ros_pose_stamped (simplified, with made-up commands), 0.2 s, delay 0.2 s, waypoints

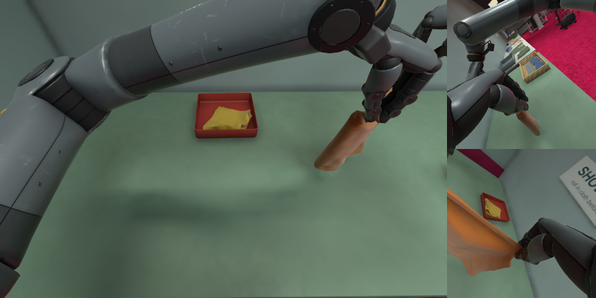R 554 -407 328, 22 -7 -97, 70 71 10, 0, tips 16 40 124, 24 51 125, 6 49 126, -13 48 121. L 382 -239 332, 0 -18 -98, -9 98 -18, 0, tips 16 -39 125, 24 -52 125, 6 -50 126, -13 -48 121. Base. Head 0 49. Camera 128 0 534, 66 0 -75, 0 -100 0
right_pose: {position: {x: 0.5537, y: -0.4066, z: 0.3282}, orientation: {x: 0.380, y: 0.918, z: 0.009, w: 0.115}}
right_gripper: {position: 0.0000}
right_thumb: {thumb_x: 0.0157, thumb_y: 0.0401, thumb_z: 0.1243}
right_index: {index_x: 0.0238, index_y: 0.0506, index_z: 0.1250}
right_middle: {middle_x: 0.0056, middle_y: 0.0492, middle_z: 0.1257}
right_ring: {ring_x: -0.0126, ring_y: 0.0477, ring_z: 0.1212}
left_pose: {position: {x: 0.3816, y: -0.2386, z: 0.3319}, orientation: {x: 0.046, y: -0.995, z: 0.091, w: 0.002}}
left_gripper: {position: 0.0000}
left_thumb: {thumb_x: 0.0165, thumb_y: -0.0388, thumb_z: 0.1248}
left_index: {index_x: 0.0239, index_y: -0.0524, index_z: 0.1248}
left_middle: {middle_x: 0.0056, middle_y: -0.0503, middle_z: 0.1264}
left_ring: {ring_x: -0.0126, ring_y: -0.0476, ring_z: 0.1211}
base: {forward: 0.0000, left: 0.0000, turn_left: 0.000}
head: {pan: -0.001, tilt: 0.849}

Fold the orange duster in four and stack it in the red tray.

right_pose: {position: {x: 0.5543, y: -0.4044, z: 0.3290}, orientation: {x: 0.386, y: 0.916, z: 0.007, w: 0.111}}
right_thumb: {thumb_x: 0.0192, thumb_y: 0.0617, thumb_z: 0.1156}
right_index: {index_x: 0.0228, index_y: 0.0366, index_z: 0.1190}
right_middle: {middle_x: 0.0056, middle_y: 0.0414, middle_z: 0.1214}
right_ring: {ring_x: -0.0132, ring_y: 0.0481, ring_z: 0.1212}
left_pose: {position: {x: 0.3837, y: -0.2353, z: 0.3327}, orientation: {x: 0.059, y: -0.994, z: 0.091, w: 0.005}}
left_thumb: {thumb_x: 0.0194, thumb_y: -0.0615, thumb_z: 0.1160}
left_index: {index_x: 0.0229, index_y: -0.0413, index_z: 0.1208}
left_middle: {middle_x: 0.0056, middle_y: -0.0416, middle_z: 0.1219}
left_ring: {ring_x: -0.0130, ring_y: -0.0479, ring_z: 0.1210}
base: {forward: 0.0002, left: 0.0000, turn_left: 0.000}
